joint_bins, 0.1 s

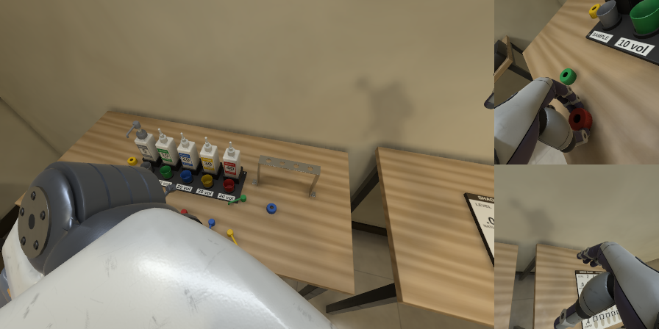R joints 104 18 -75 82 -113 94 -120, 624 -26 573, 0 0 -100, 100 0 0, 96, tips 15 -12 123, 21 106 124, 4 106 125, -13 107 122, -28 104 102. L joints -48 12 29 109 -11 -69 95, 92 543 18, -1 3 -100, 24 -97 -3, 30, tips 15 -24 124, 23 -68 125, 6 -70 125, -10 -40 64, -21 -39 57. Torso joints 850. Base. Head 44 52. Camera 104 52 774, 44 42 -79, 69 -72 0

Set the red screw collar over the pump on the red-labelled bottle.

128 128 128 128 128 128 128 255 128 128 128 128 128 128 128 128 128 128 128 128 128 128 128 127 128 129 132 129 125 127 40 128 128 128 128 128 128 128 129 128 128 128 127 128 128 128 128 128 128 128 128 128
